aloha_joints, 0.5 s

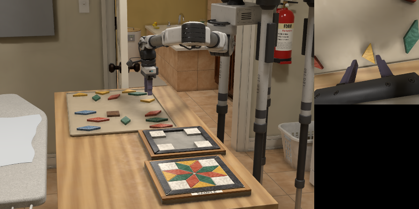R joints -45 106 95 137 82 75 -79, 545 -130 58, 0 0 -100, -19 -98 0, 48. Torso joints 653. Base. Camera 1436 1832 655, -41 -86 -29, -90 43 0
[-0.780, 1.847, 1.657, 2.384, 1.437, 1.316, -1.386, 0.44, 0.653, 0.000, 0.000, 0.000]

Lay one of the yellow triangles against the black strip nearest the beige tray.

[-0.773, 1.842, 1.668, 2.384, 1.450, 1.309, -1.394, 0.44, 0.653, 0.000, 0.000, 0.000]
